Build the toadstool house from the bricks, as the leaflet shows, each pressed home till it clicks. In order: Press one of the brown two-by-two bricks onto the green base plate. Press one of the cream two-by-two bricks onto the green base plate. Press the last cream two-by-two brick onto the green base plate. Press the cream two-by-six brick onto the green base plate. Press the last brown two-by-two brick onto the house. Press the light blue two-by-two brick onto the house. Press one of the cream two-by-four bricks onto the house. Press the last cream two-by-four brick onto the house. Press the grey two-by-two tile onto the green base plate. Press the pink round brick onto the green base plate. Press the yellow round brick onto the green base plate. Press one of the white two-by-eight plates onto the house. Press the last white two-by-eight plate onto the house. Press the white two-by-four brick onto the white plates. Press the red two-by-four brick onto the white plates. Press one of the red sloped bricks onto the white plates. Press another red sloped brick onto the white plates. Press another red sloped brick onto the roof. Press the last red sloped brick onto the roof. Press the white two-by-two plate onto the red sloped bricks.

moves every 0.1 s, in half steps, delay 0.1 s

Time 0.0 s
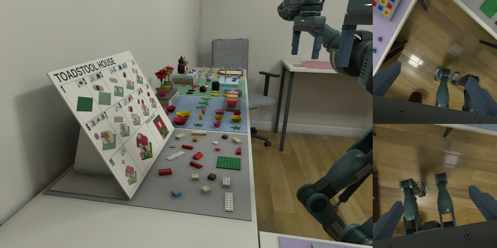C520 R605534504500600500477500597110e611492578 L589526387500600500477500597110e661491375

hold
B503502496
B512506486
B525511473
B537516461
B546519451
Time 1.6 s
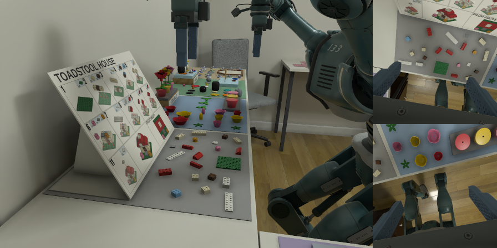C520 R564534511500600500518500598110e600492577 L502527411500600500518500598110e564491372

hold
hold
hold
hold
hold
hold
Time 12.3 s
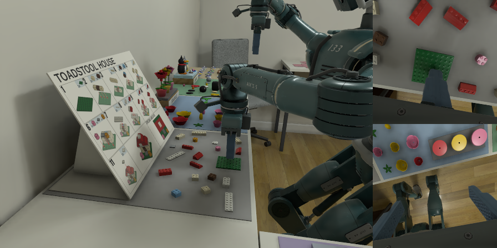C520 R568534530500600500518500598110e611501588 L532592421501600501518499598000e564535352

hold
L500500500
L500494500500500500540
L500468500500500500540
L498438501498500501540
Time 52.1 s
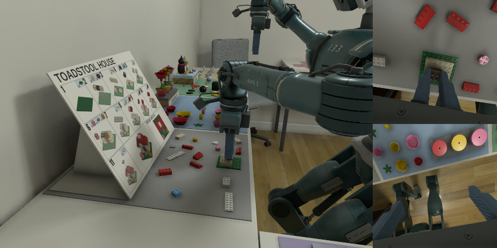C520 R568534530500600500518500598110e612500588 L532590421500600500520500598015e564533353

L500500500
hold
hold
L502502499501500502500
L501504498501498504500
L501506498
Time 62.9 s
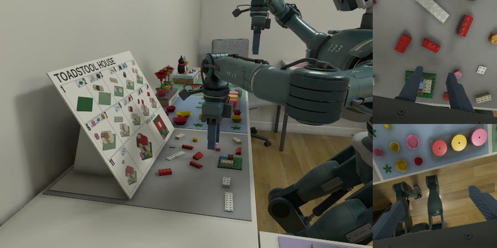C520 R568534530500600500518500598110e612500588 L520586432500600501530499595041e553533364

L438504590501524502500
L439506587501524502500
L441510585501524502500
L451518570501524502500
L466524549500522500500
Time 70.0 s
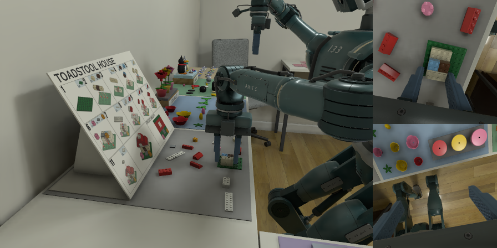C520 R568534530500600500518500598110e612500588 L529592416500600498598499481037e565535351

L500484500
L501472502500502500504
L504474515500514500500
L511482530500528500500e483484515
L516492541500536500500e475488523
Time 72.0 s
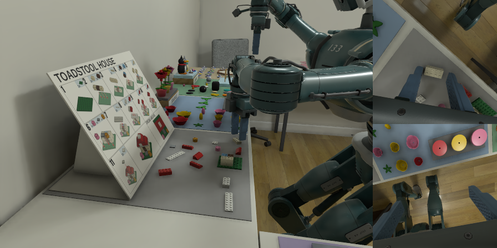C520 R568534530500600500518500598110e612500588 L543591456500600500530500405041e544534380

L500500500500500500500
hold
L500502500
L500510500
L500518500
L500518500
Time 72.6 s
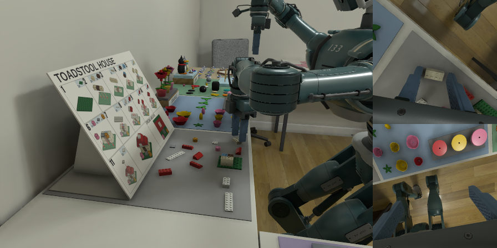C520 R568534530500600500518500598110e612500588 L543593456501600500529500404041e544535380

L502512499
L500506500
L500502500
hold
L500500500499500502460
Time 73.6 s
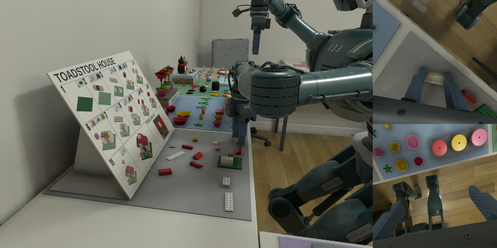C520 R568534530500600500518500598110e612500588 L543595456500600500529500404031e544536381

L499464498500498500500
L496464493500484500500
L492472486500472500500
L491482475500466500500
L486488466500464500500
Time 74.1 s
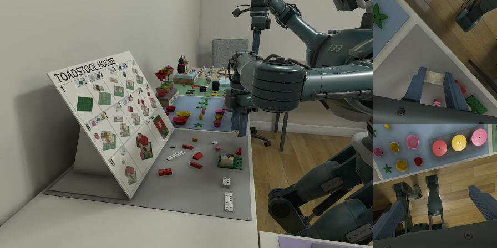C520 R568534530500600500518500598110e612500588 L542587453500600500546500411031e545533377

L483494463500464500500
L485498463500466500500e519490466
L485500461498466501500e519492466
L485502461498464501500
L483504463500464500500
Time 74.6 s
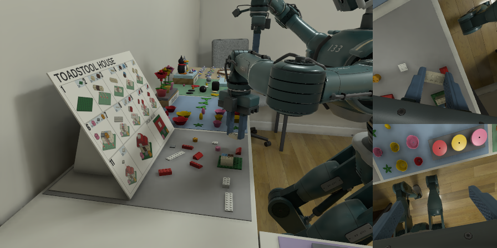C520 R568534530500600500518500598110e612500588 L538586443500600500570500429031e550532370

L485504463499464498500
L485502461500464500500
L483504461500466500500
L483504463500466500500
L483504463498464501500
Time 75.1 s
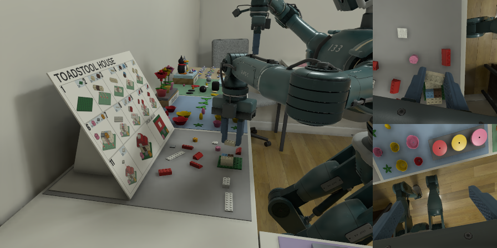C520 R568534530500600500518500598110e612500588 L533587432500600500591500460031e557533360

L487504468498464501500
L491506475500468500500
L494504487500480500500
hold
hold
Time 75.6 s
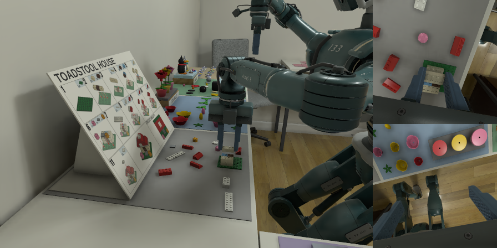C520 R568534530500600500518500598110e612500588 L531588426500600500598500482031e560534357

hold
L501510502
L501518502
L499516498
L499510496
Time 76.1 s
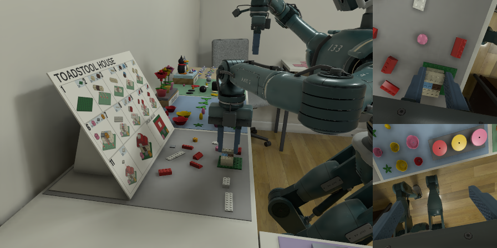C520 R568534530500600500518500598110e612500588 L531590427500600500598500481031e559534357

L499506498
L500504500
L502504499
L504504499
L501504498
L498504499
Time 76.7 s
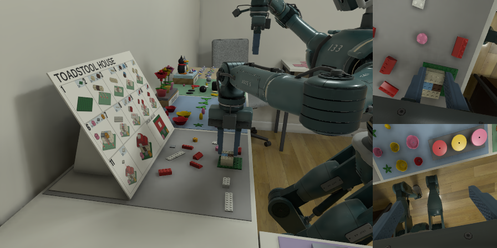C520 R568534530500600500518500598110e612500588 L531591426500600500598500481031e560535357

L496510499
L498518499
L498524499496500501500e495498504
L498528499e495500505
L498528499504500499500
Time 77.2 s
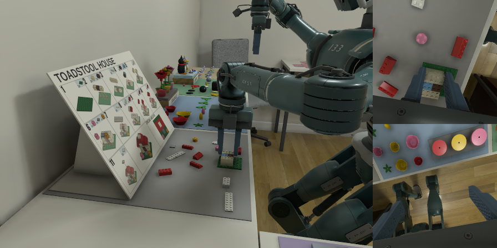C520 R568534531499600500518500598110e612500588 L531592426499600498598500481031e559534357

L498526499510500497500
L498526499508500498500
hold
hold
L498514499
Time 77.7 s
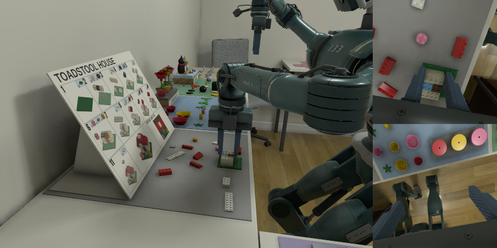C520 R568534531499600500518500598110e612500588 L531592426500600502598500481031e560534356

L498504499502500499510
L498502499502500499506
hold
hold
L501496502
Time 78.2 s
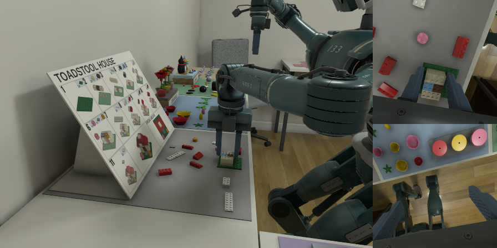C520 R568534530500600500518500598110e612500588 L531592426500600503598500481037e561535355

L500484500
L498472501500498500488
L491474505499486498500
L482484511499472498500
L475494513499464498500
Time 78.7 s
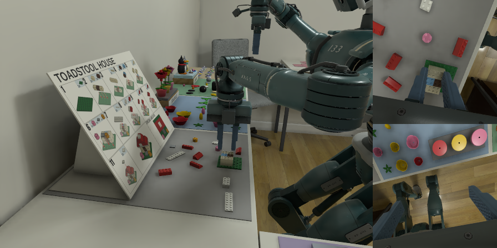C520 R568534530500600500518500598110e612500588 L530587427501600503599499488025e560533356

L471498514500464500500
L469500517498464501500
L469500517498464501500
L469502515500464500500
L469502515500466500500
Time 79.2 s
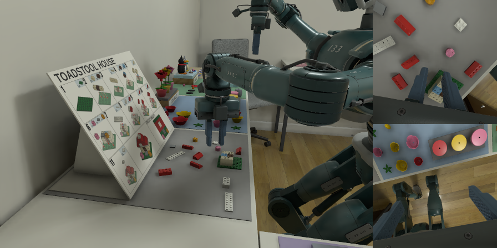C520 R568534530500600500518500598110e612500588 L522586431501600502597499523025e555533362

L469502517500466500500e482492526
L469502517499464498500
L469502517500464500500
L469502517500464500500
L469502515500464500500
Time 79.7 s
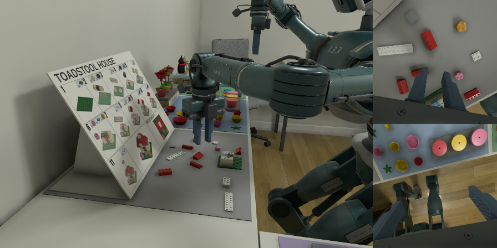C520 R568534530500600500518500598110e612501588 L512587436501600502582498557025e550532370

L469502515498466501500
L469502517498466501500
L469502517500466500500
L469502517500464500500
L469504515500464500500
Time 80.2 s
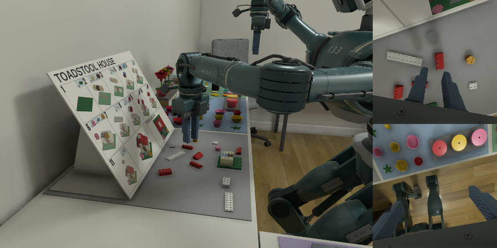C520 R568534530500600500518500598110e612501588 L505587440501600502562498579025e546533375

L469504515500466500500
L469506517500466500500
L469508517498464501500
L471510514498464501500e488500530
L478512512500464500500e492500523
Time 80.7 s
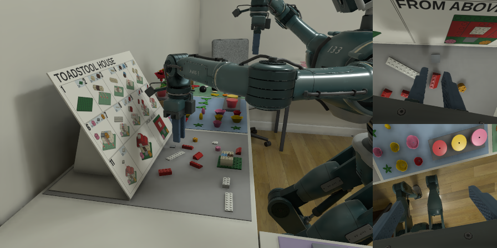C520 R568534530500600500518500598110e612501588 L496589444500600501532499595025e543534384

L486512508500468500500e498500515
L494510502500480500500
L498502501
hold
hold
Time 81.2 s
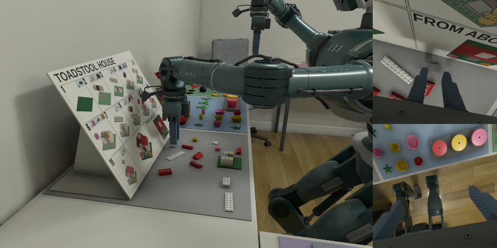C520 R568534530500600500518500598110e612500588 L493591445500600501513499599025e542534387

L499504496
L496510495
L497518497
L499522498
L500514500
hold
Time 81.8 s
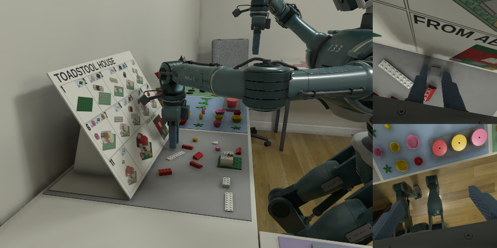C520 R568534530500600500518500598110e612500588 L493595445500600501513499599025e542536387

hold
L500500500500498500475
hold
hold
hold
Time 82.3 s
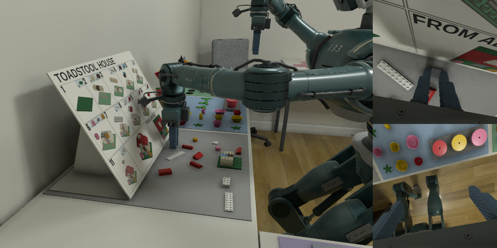C520 R568534530500600500518500598110e612500588 L493595445500600501513499599015e542536387

L500496500
L500480500
L503464497
L527460484498502501500
L554466469498504501500
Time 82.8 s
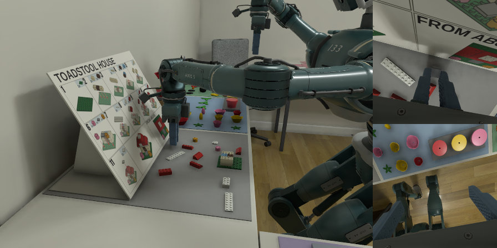C520 R568534530500600500518500598110e612500588 L494590444500600501513499599015e543533384

L577480456500504500500e532488427
L590494450e542494418
L595502447499504498500e546500421
L597506446499504498500e552500425
L597506446499504498500
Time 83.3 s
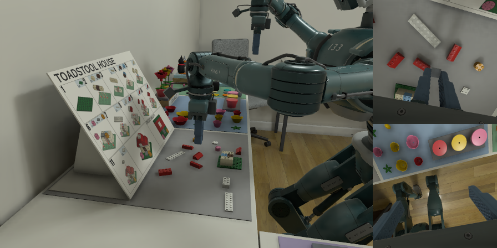C520 R568534530500600500518500598110e612500588 L516586432500600500516500599015e554531363

L595504447
L579504455499504498500
L561508466
L534506482
hold
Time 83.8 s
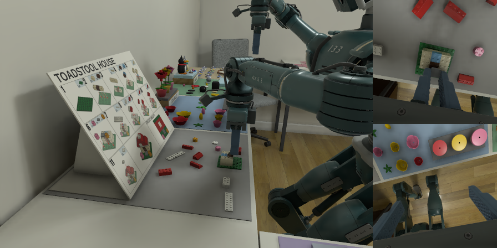C520 R568534530500600500518500598110e612500588 L536588421500600501519499598015e566533351

L500502500
L500502500
L500502500
L500510500501500502500
L498518501
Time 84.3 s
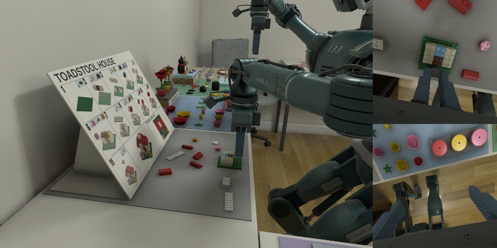C520 R568534530500600500518500598110e612500588 L538588420501600500519499598015e567533350

L498522499501500502500
L499520498
L498514499
L496510499
L498508501
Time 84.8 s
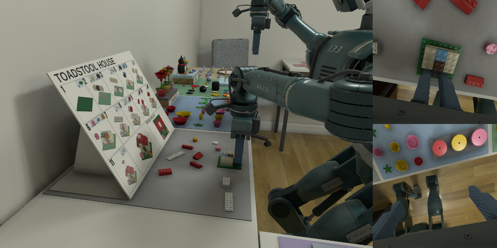C520 R568534530500600500518500598110e612500588 L537593420499600501519499598015e567535350

L500506500
L501504504
L500504506
L499504502
L497504497
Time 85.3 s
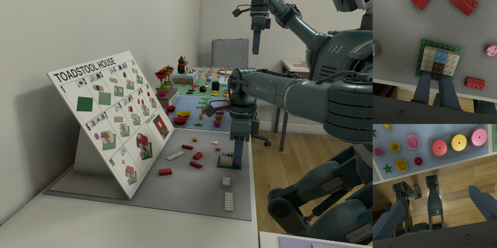C520 R568534530500600500518500598110e612500588 L537594420499600500519500598015e566535350

L499506496
L499510496
hold
hold
L499506498
L499502498500498500510
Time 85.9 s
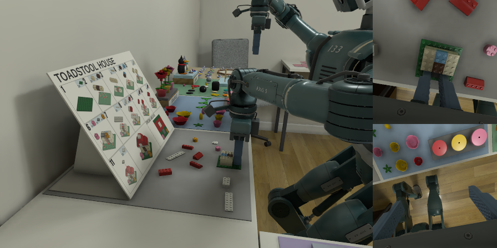C520 R568534530500600500518500598110e612500588 L537594420499600501519499598015e567535350

L499500498500498500506
hold
hold
hold
L498496501
L499492502500502500500
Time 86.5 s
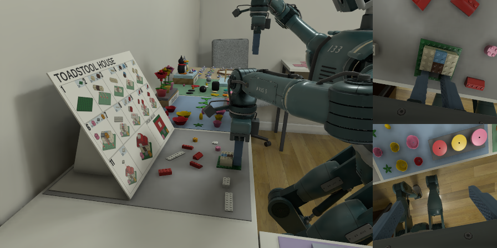C520 R568534530500600500518500598110e612500588 L537594420499600501518499598021e567535350

hold
hold
L500498500500500500479
hold
L500500500
